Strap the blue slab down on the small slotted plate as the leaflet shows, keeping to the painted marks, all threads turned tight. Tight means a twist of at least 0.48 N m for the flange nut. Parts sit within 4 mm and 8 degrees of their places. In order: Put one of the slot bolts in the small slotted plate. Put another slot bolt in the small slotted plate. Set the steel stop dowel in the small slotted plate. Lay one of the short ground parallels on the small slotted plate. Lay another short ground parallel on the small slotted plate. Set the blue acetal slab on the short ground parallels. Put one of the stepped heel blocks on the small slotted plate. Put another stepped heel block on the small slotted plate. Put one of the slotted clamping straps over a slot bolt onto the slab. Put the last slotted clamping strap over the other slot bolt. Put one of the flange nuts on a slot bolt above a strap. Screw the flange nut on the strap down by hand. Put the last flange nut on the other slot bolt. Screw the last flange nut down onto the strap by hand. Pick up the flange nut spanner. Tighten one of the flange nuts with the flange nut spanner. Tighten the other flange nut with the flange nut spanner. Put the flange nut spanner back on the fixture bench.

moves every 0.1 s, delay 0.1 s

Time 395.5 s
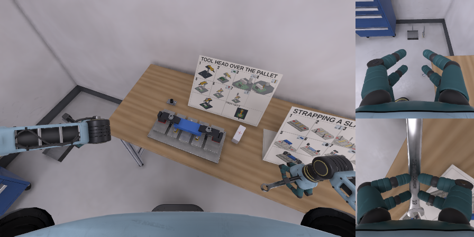C557 R606670285501600501468499595010t519487607i519513607m481513607r481486607e610582216 L399639328431564533543500590030t518523631i519477631m481477631r481523631e380565277 E500557

R448472512500465501500
R454475510500469501500
R463481508500476501500
R473485506500482501500
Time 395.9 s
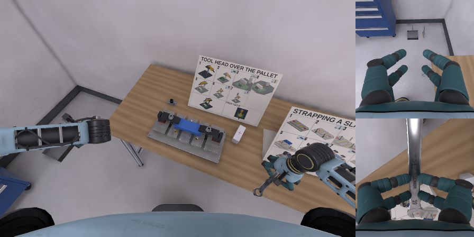C557 R590661290501600501435500576010t519487607i519513607m481513607r481486607e613579222 L399639328431564533543500590030t518523631i519477631m481477631r481523631e380565276 E500557

R484491503500489501500
hold
hold
hold
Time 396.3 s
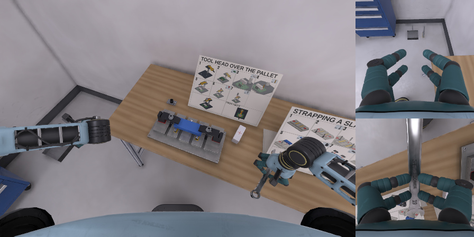C557 R584658291500600501426499567010t519487607i519513607m481513607r481486607e614579224 L399639328431564533544500590030t518523631i519477631m481477631r481523631e380565276 E500557

hold
B502503500
B510510500
B520521500
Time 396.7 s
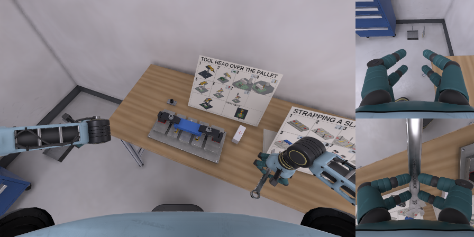C557 R584659292499600501426499567010t519487607i519513607m481513607r481486607e613579226 L399638328431564534543500590030t518523631i519477631m481477631r481523631e378565278 E500557

B530531500
B537539501
Rt500508494i500485487r500515489 B542544501
B543545501
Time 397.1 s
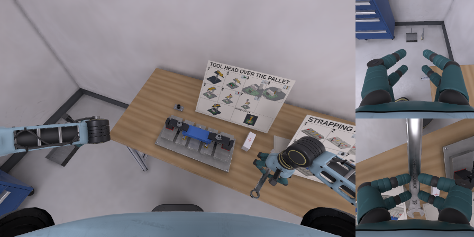C557 R584658291500600501426499567010t519487607i519513607m481513607r481486607e614579225 L399639328431564533543500590030t518523631i519477631m481477631r481523631e379565276 E500557

B541543500
B536538500
B528530500
B519520501
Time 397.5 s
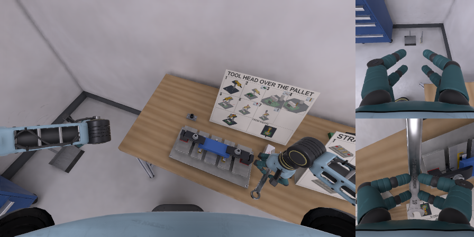C557 R585658290500600501426500567010t519487607i519513607m481513607r481486607e615579223 L400639327431565533544500590030t518523631i519477631m481477631r481523631e381565275 E500557

hold
hold
hold
hold
